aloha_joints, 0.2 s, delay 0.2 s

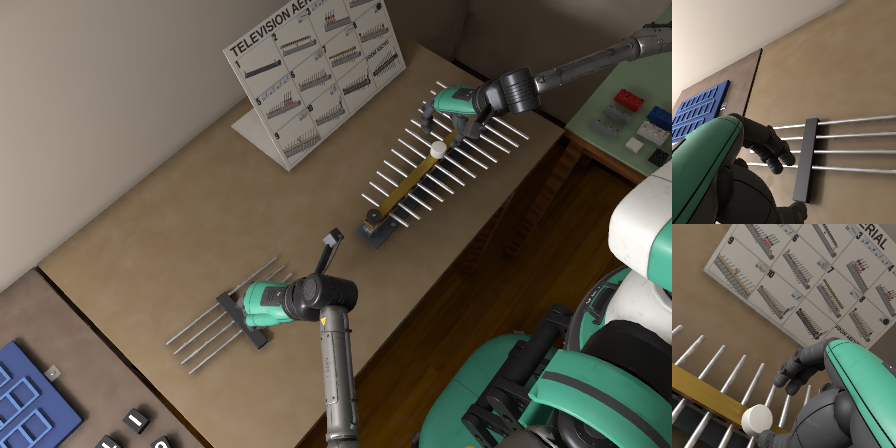R joints 130 56 -118 120 65 -62 72, 533 -172 938, 3 1 -100, 100 -1 3, 42, tips 15 18 125, 24 75 125, 6 75 125, -10 41 64, -21 39 58. L joints 89 72 -80 117 49 -79 75, 541 320 902, 4 1 -100, -89 -46 -4, 35, tips 15 -22 124, 24 -72 126, 6 -72 125, -10 -40 66, -21 -39 60. Torso joints 195. Base. Camera 232 502 1835, 32 -37 -87, -75 -66 0
[1.560, 1.262, -1.399, 2.039, 0.855, -1.376, 1.314, 0.37, 0.015, -0.022, 0.124, 0.024, -0.072, 0.126, 0.006, -0.072, 0.125, -0.010, -0.040, 0.066, -0.021, -0.039, 0.060, 2.264, 0.982, -2.066, 2.098, 1.129, -1.086, 1.263, 0.44, 0.015, 0.018, 0.125, 0.024, 0.075, 0.125, 0.006, 0.075, 0.125, -0.010, 0.041, 0.064, -0.021, 0.039, 0.058, 0.195, 0.000, 0.000, 0.000]

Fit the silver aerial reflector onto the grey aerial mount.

[1.510, 1.019, -1.390, 1.815, 0.783, -1.768, 1.812, 0.36, 0.015, -0.022, 0.125, 0.024, -0.072, 0.126, 0.006, -0.072, 0.125, -0.010, -0.040, 0.066, -0.021, -0.039, 0.060, 2.262, 0.980, -2.065, 2.097, 1.131, -1.087, 1.262, 0.43, 0.015, 0.018, 0.125, 0.024, 0.075, 0.125, 0.006, 0.075, 0.125, -0.010, 0.041, 0.066, -0.021, 0.039, 0.060, 0.195, 0.000, 0.000, 0.000]
